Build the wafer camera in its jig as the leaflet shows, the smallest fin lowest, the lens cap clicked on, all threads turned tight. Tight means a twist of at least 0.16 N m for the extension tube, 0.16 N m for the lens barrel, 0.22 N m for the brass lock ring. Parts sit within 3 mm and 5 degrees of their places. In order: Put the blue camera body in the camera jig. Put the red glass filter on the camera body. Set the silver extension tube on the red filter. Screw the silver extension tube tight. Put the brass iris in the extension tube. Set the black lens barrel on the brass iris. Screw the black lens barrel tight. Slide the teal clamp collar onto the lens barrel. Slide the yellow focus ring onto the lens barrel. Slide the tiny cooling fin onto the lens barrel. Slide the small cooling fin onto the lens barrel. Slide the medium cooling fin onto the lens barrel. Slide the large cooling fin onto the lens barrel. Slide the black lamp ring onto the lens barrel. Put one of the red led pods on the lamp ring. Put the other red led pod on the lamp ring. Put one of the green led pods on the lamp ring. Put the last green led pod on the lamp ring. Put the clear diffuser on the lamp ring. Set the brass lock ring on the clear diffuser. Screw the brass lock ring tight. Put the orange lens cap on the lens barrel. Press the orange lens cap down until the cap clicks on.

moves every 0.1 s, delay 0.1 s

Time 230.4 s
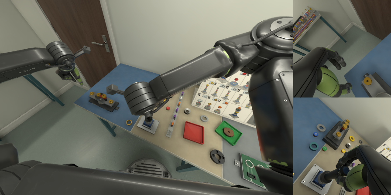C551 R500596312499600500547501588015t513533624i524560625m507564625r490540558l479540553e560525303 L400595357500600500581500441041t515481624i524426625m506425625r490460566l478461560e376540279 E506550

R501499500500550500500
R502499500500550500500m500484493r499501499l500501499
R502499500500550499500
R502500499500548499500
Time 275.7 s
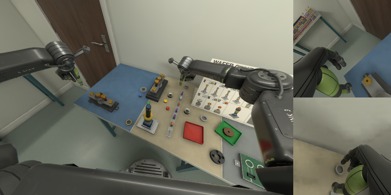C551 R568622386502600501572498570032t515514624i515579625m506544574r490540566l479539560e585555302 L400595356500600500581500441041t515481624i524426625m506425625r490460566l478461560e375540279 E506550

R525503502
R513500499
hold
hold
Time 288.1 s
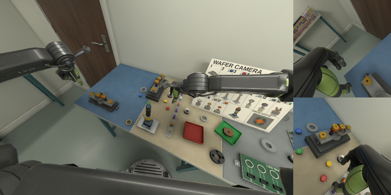C551 R536609340496600500503500600030t515515624i515578626m506544574r490540566l479539559e607542286 L400595357500600500581500441041t515481624i524426625m506425625r490460566l478461560e375540279 E506550

R506501502500504498500
hold
R501499498
B500501499
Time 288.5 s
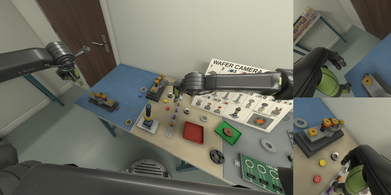C551 R539610342500600500510500599030t515515624i515578626m506544574r490540566l479539559e605542288 L400595356500600500581500441041t515481624i524426625m506425625r490460566l478461560e375540279 E506550

B496505491
B489514475
B482525458
B478534445
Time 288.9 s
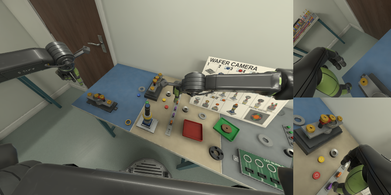C551 R538610341499600500510500600030t515515624i515578626m506544574r490540566l479539559e603542286 L399594356499600500581501441041t515481624i524426625m506425625r490460566l478461560e373540277 E506550

B475539438
B473540435
B474539437
B478533445
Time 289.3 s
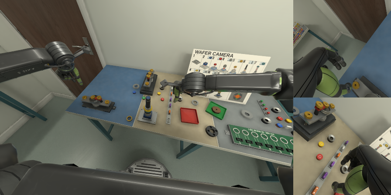C551 R539610342500600500510500600030t515515624i515578626m506544574r490540566l479539559e606542293 L400595357500600500581500441041t515481624i524426625m506425625r490460566l478461560e376540278 E506550

B484525458
B490515474
hold
hold
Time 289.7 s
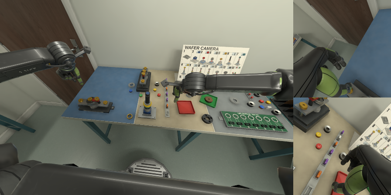C551 R540610342500600500510500600030t515515624i515578626m506544574r490540566l479539559e607543288 L401595357500600500581500441041t515481624i524426625m506425625r490460566l478461560e377540280 E506550

hold
hold
hold
hold
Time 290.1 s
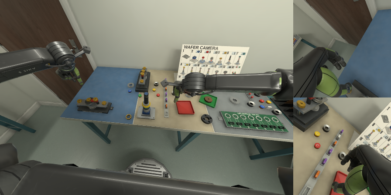C551 R539610342500600500510500600030t515515624i515578626m506544574r490540566l479539559e605542288 L399595356500600500581500441041t515481624i524426625m506425625r490460566l478461560e375540279 E506550

hold
hold
hold
hold
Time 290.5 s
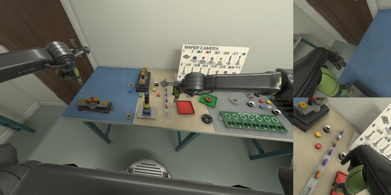C551 R539610342500600500510500600030t515515624i515578626m506544574r490540566l479539559e605542288 L400595357500600500581500441041t515481624i524426625m506425625r490460566l478461560e375540279 E506550

Ri500501500
Rt500496501i501506501m499500507
Rt500487501i504516501m499505525
Rt500478500i505520500m499529544
Rt500478498i506517499m497552541
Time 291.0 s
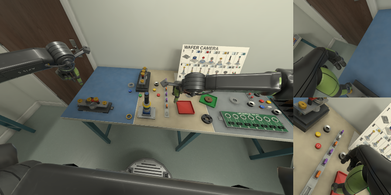C551 R539610342500600500510500600045t515507626i517589627m507545592r490540566l479539559e605542288 L400595357500600500581500441041t515481624i524426625m506425625r490460566l478461560e375540279 E506550

Rt500485497i505512497m499550524
Ri504507498m503531506
Rm503517500
hold
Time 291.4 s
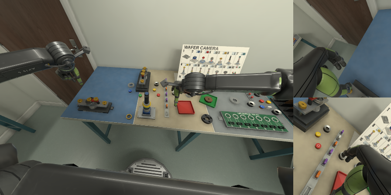C551 R539610342500600500510500600096t515488623i523605624m505599626r490540566l479539559e605542288 L400595357500600500581500441041t515481624i524426625m506425625r490460566l478461560e375540279 E506550

R502499500500501500500t500512501i500490501m501492499
R509502505500507500500t500517501i500484501
R517506511501514500500t500516501i500486501m500488500
R527510518501523500500t500512500i500488500m500488500
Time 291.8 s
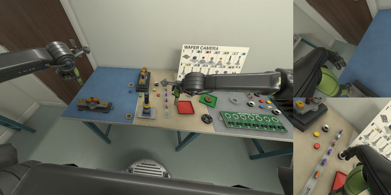C551 R541611344500600500517500599078t515501624i524593625m506595625r490540566l479539559e605543288 L400595357500600500581500441041t515481624i524426625m506425625r490460566l478461560e375540279 E506550

R535513523500530500500i500495500m500495500
R540515527500534499500i500496500m500495500
R541515528501535499500t500503500i500499500m500499500
R541515528501535499500t500507500i500497500m500496500r500500499l500500499
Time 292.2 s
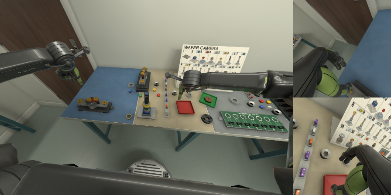C551 R554616353500600500553500585062t515510624i524585626m506587625r490540566l479539559e603547291 L400595357500600500581500441041t515481624i524426625m506425625r490460566l478461560e375540279 E506550

R540515527501534499500t500503500i500499500m500499500l501500500
R533512522501529499500t500498500i500499500m500498500r499500500
R524508516501521499500r500500501l500500501
R513503508501511500500
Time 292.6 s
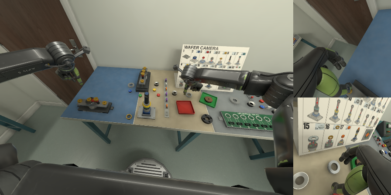C551 R571623364501600501587499549056t515513624i524583626m506584625r490540565l479539559e596552296 L400595356500600500581500441041t515481624i524426625m506425625r490460566l478461560e375540279 E506550

R504500501500503500500
hold
hold
R505509501
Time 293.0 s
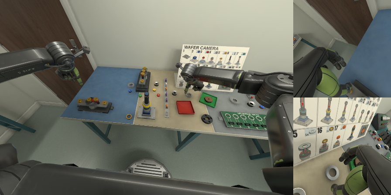C551 R574624366502600500591498540058t515510624i524583626m506584625r490540566l478539560e594554297 L400595356500600500581500441041t515481624i524426625m506425625r490460566l478461560e375540279 E506550

R508518503
R506520501
R503516500501500500500
R501512499
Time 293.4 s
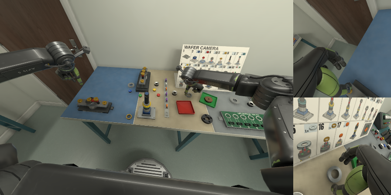C551 R576631367502600500591498541058t515510624i524583626m506584625r490540566l478539560e594558297 L400595356500600500581500441041t515481624i524426625m506425625r490460566l478461560e375540279 E506550

R500510498
R500507499
R501504499
hold
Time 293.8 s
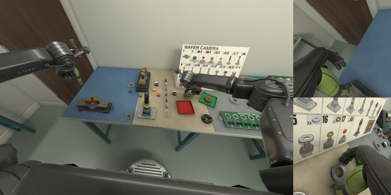C551 R576635367502600501591498540059t514510624i524583626m506584625r490540566l478539560e593560298 L400595356500600500581500441041t515481624i524426625m506425625r490460566l478461560e375540279 E506550

hold
R501500499t500506500i500495500m500495500
R501499499
Ri500495500m500495500
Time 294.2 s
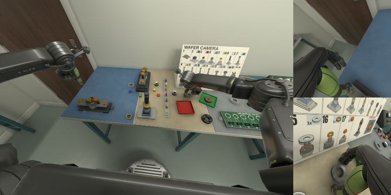C551 R576635367501600501591498541055t515511624i524581626m506581625r490540566l478539560e593560298 L400595356500600500581500441041t515481624i524426625m506425625r490460566l478461560e375540279 E506550

Rt500505500i500495500m500495500
Rt500505500i500495500m500495500
Ri500495500m500495500
Rt500504500i500494500m500495500
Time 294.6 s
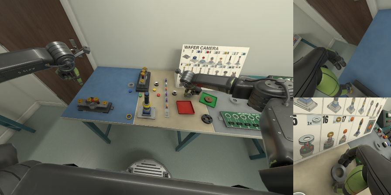C551 R576635367502600501591498541043t515516624i524574626m506574625r490540566l478539560e593559298 L400595356500600500581500441041t515481624i524426625m506425625r490460566l478461560e375540279 E506550

Rt500504500i500494500m500495500
Rt500505500i500494500m500495500
Rt501500500i500500499m500495500
Rt501506499i499497499m500499499r500500499l500500499
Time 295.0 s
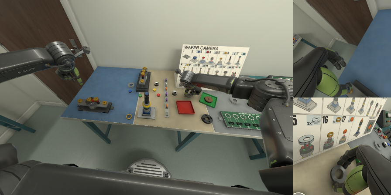C551 R576635367502600501591498540039t515516625i524570626m506570626r490540566l478539560e593559298 L400595356500600500581500441041t515481624i524426625m506425625r490460566l478461560e375540279 E506550

Rt501512498i499494498m500497498r500500497l501500497
R500498498t501515498i499493499m500496498
R498491497500499500500r500500497l501501497
R495481496500498500500i499492499m500495499r500500497l501501497
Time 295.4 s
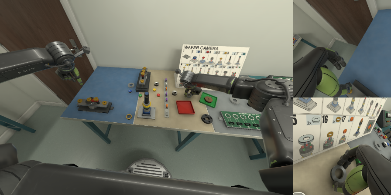C551 R576634367502600501591498541037t515518624i524570625m506570625r490540564l479539557e593559297 L400595356500600500581500441041t515481624i524426625m506425625r490460566l478461560e375540279 E506550

R483472489500493500500m500494498r500500497
R470468481500488500500r500500497l500500498
R462467477500486500500t500514498r500500497l500500498
R457468475500485500500t500515497l500500498
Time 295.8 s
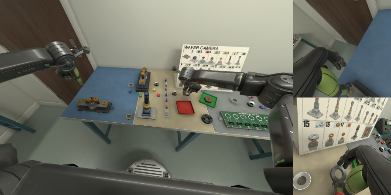C551 R564621360502600501584498554037t515518624i524570626m506570625r490540560l479540554e596551296 L400595356500600500581500441041t515481624i524426625m506425625r490460566l478461560e375540279 E506550

R456468474500484500500i499492498r500501497l500501498
R457469475499484500500e492480503
R457469475499484501500e488478504
R457469474500485501500t502515498r499501499l500501499e488481504
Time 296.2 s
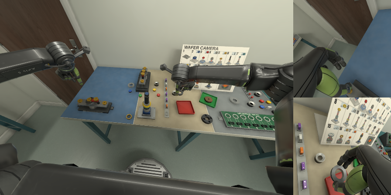C551 R544607350501600502569498573037t514518624i524569626m506570625r491541557l479541552e593542297 L400595356500600500581500441041t515481624i524426625m506425625r490460566l478461560e375540279 E506550

R457469474500485500500
R457469475499484500500
R456469474499484500500r500502499
R457469474500485500500
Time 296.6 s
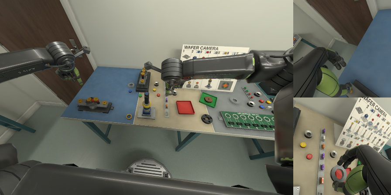C551 R527596341501600502552498585037t514518624i524569626m506570625r490542556l478542551e588537299 L400595356500600500581500441041t515481624i524426625m506425625r490460566l478461560e375540279 E506550

R457469474500485500500
R459473476499485501500
R469487481499488501500
R480500487500493500500
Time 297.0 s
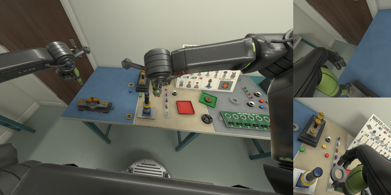C551 R509584331501600502532498595037t514518624i524569626m506570625r490543556l478542551e578529301 L400595356500600500581500441041t515481624i524426625m506425625r490460566l478461560e376540279 E506550

R491504493500497500500
R498501498500499501500
R501499499
hold
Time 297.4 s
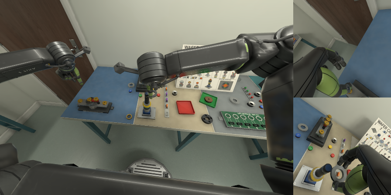C551 R505585328500600502528498596037t514518624i524570626m506570625r490543556l478542551e574529302 L400595357500600500581500441041t515481624i524426625m506425625r490460566l478461560e376540279 E506550

R501499499500500501500
R497501504501500506500
R494502509502500511500
R493504507502500510500
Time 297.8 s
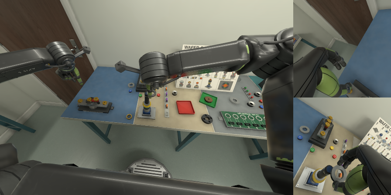C551 R503586330494600503528499596037t514518624i524570626m506570625r490543556l478542551e575530302 L400595357500600500581500441041t515481624i524426625m506425625r490460566l478461560e376540279 E506550

R493505503502500508500
R494504501
R497503500
R498501499
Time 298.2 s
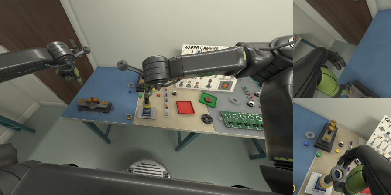C551 R500588332485599505528500596037t514518624i524569626m506570625r490543556l478542551e576534303 L400595356500600500581500441041t515481624i524426625m506425625r490460566l478461560e375540279 E506550

R498501499500500498500
R499502500499500495500
R499502500499500493500
R500501499499500495500
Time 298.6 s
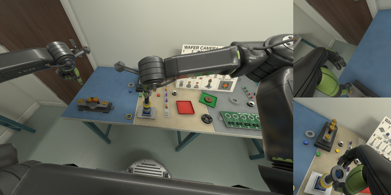C551 R499589332491600504528499596037t515518624i524569626m506570625r490543556l478542551e573533304 L400595357500600500581500441041t515481624i524426625m506425625r490460566l478461560e375540279 E506550

hold
hold
hold
hold
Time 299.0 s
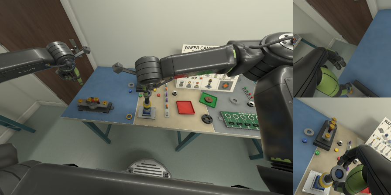C551 R499589332493600503528499596037t515518624i524569626m506570625r490543556l478542551e572533304 L400595356500600500581500441041t515481624i524426625m506425625r490460566l478461560e376540279 E506550

hold
R500503499499500497500
R500507499499500494500
R500511499
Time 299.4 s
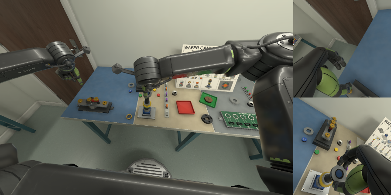C551 R499591332497600502528499596037t515518624i524569626m506570625r490543556l478542551e569533304 L400595357500600500581500441041t515481624i524426625m506425625r490460566l478461560e376540279 E506550

R501514499
R502517499
R502519499
R501522499
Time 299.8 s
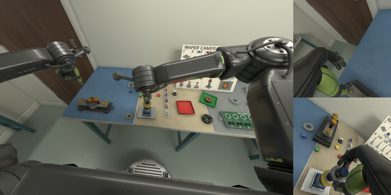C551 R499598332498600502528499596037t515518624i524569626m506570625r490543556l478542551e569536306 L400595357500600500581500441041t515481624i524426625m506425625r490460566l478461560e376540279 E506550

R501522499
R501516499
R501508499500500500500
R501504498
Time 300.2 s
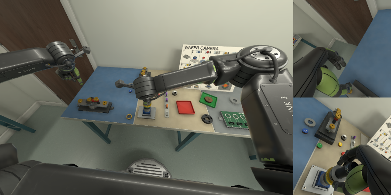C551 R499606332498600502528499596037t515518624i524569626m506570625r490543556l478542551e568540306 L400595356500600500581500441041t515481624i524426625m506425625r490460566l478461560e376540279 E506550

R501503499
hold
hold
hold
Rt501508499i499496499m500498500
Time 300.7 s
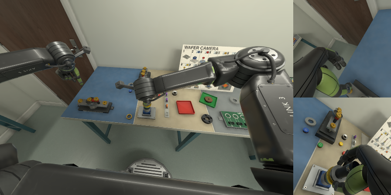C551 R499606332498600502528499596037t515518624i524569625m506569625r490543556l478542551e568541307 L400595357500600500581500441041t515481624i524426625m506425625r490460566l478461560e376540279 E506550

R502500499t500501500i500500501m500499500
Rt500498500i500502500m500502500
Rt500496500i500504500m500504500
R501499499t500492500i500513499m500512500r500499502l500499501
Ri500511499r500496503l501497503
Rt500498500i500507500r500499505l500498505
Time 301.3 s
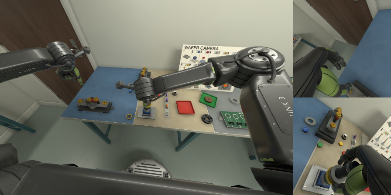C551 R499607332498600502528499596052t515511625i524578626m506578625r490542557l478541552e568541307 L400595356500600500581500441041t515481624i524426625m506425625r490460566l478461560e376540279 E506550

Rt500502500r500499503l500499503
Rr500501505l500500502
Rl501500502
Rr500501503
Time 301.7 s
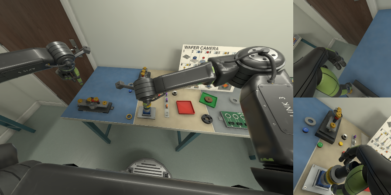C551 R499606332498600502528499596056t515511625i524582626m506582625r490541561l478539555e568541307 L400595356500600500581500441041t515481624i524426625m506425625r490460566l478461560e376540279 E506550

Rr500500502
R501497499l500500502
R502493499
R506489497r500499501l500500502
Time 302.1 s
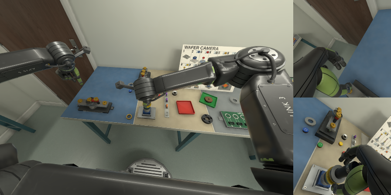C551 R499606332498600502528499596056t515511625i524582626m506582625r490541565l479539558e568540306 L400595356500600500581500441041t515481624i524426625m506425625r490460566l478461560e376540279 E506550

R512486495
R518485494
R524485493
R521489493
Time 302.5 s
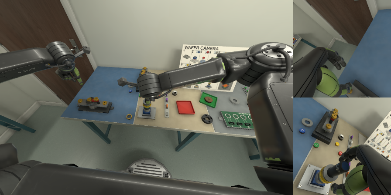C551 R505600331498600502528499596056t515511625i524582626m506582625r490540566l479539559e575537304 L400595356500600500581500441041t515481624i524426625m506425625r490460566l478461560e376540279 E506550

R511494496
hold
hold
hold
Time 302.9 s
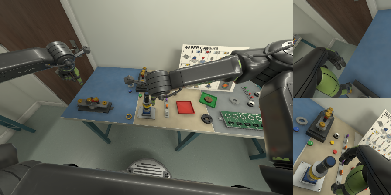C551 R509598329498600502528499596056t515511625i524582626m506582625r490540566l479539559e578536303 L400595357500600500581500441041t515481624i524426625m506425625r490460566l478461560e375540279 E506550

R510492499500499500500 L511503504500505500500t500512500i500487500m500488500
R521484498500498500500 L523507510500511500500t500513500
R534474498500497500500 L537513517500518500500i500490500m500490500
R543467498499496500500 L547517522501524500500
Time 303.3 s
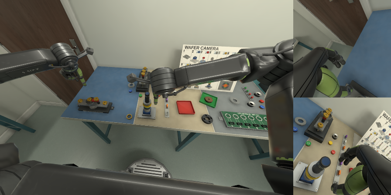C551 R513595329498600502526499596056t515511625i524582626m506582625r490540566l479539559e583534301 L404597359500600500576500435059t515490625i524416625m506416625r490460566l478461560e377540281 E506550

R547463498499495500500 L551520525501527500500t500501500
R547463497500495499500 L551520525501527500500
R546462497500495499500 L551521526501526500500e525502528
R545462498499495499500 L551521526501526500500
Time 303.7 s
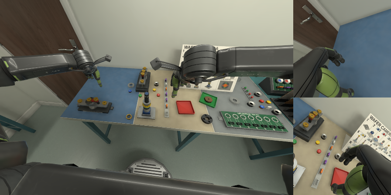C551 R532580329499600501520499598056t515511625i524582626m506582625r490540566l479539559e602529286 L424605370499600500547501412066t515494624i524413625m506413625r490460566l478461560e384540292 E506550

R546463498499495499500 L551521526501527500500
R544466498500495499500e526500464 L550520526501527499500
R534473498 L551520526501527499500
R523481498500498500500 L550519525501526499500
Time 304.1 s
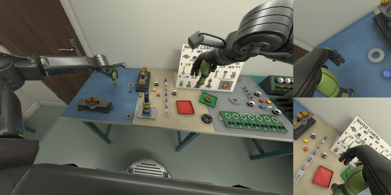C551 R551564328500600500512500599056t515511625i524582626m506582625r490540566l479539559e616529269 L446615382499600501509501400066t515494625i524413625m506413625r490460566l478461560e397543304 E506550

R511490499 L542517522501523499500
L532513518501518499500
L518507510501510500500
L505501502501503500500
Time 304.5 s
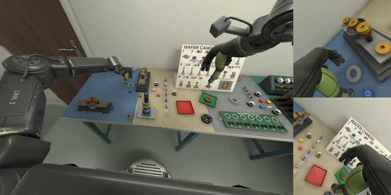C551 R557560328499600500510500599056t515511625i524582626m506582625r490540566l479539559e619530264 L466623392500600501473501404066t515494625i524413625m506413625r490460566l478461560e411550313 E506550

R499499498
hold
hold
hold
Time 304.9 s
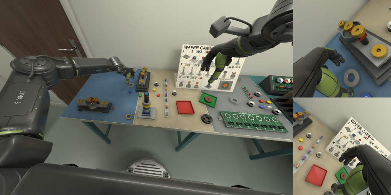C551 R557560327500600500511500599056t515511625i524582626m506582625r490540566l479539559e619530265 L466623392500600502472502404066t515494625i524413625m506413625r490460566l478461560e411550314 E506550

R499500500
L499499499
L499499499
hold
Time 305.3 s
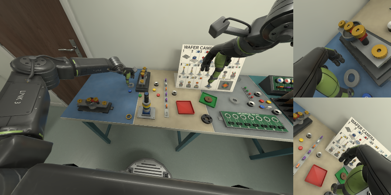C551 R557560328499600500511500599056t515512625i524582626m506582625r490540566l479539559e619530265 L466623392500600502473502404066t515494625i524413625m506413625r490460566l478461560e411550313 E506550

hold
L499508500
L498517502
R499499500 L498520501
L499517500
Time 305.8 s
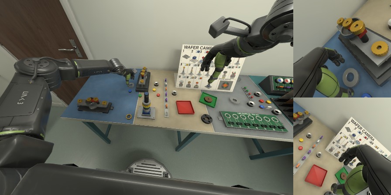C551 R557560328499600500511500599056t515511625i524582626m506582625r490540566l479539559e619530265 L466627393500600501473501404066t515494625i524413625m506413625r490460566l478461560e412553314 E506550

L500513499
L500509499
L500506498
L500504498
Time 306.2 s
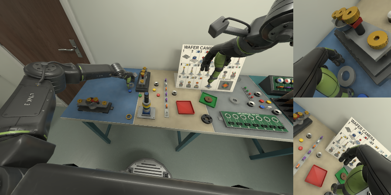C551 R557560328499600500511500599056t515512625i524582626m506582625r490540566l479539559e619530265 L466634393500600501473502404066t515494625i524413625m506413625r490460566l478461560e413556314 E506550

L500501499
hold
hold
Lt500495500i500506500m500505500
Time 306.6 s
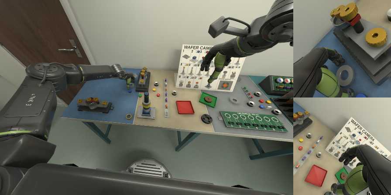C551 R557560328499600500511500599056t515512625i524582626m506582625r490540566l479539559e619530265 L466635393500600501473501404066t515494624i524413625m506413625r490460566l478461560e414557315 E506550

L499499499
Li500505500m500505500
Lt500495500i500505500m500505500
L500499499t500495500i500505500m500505500
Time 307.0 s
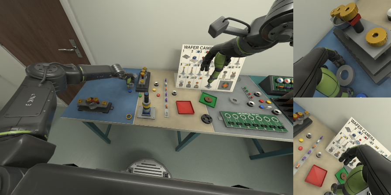C551 R557560328499600500511500599056t515511625i524582626m506582625r490540566l479539559e619530265 L466635393500600501473501404057t515492624i524420625m506419625r490460566l478461560e414557315 E506550

Li500505500m500505500
Lt500495500i500505500m500505500
Lt500495500i500505500m500505500
Lt500495500i500505500m500505500
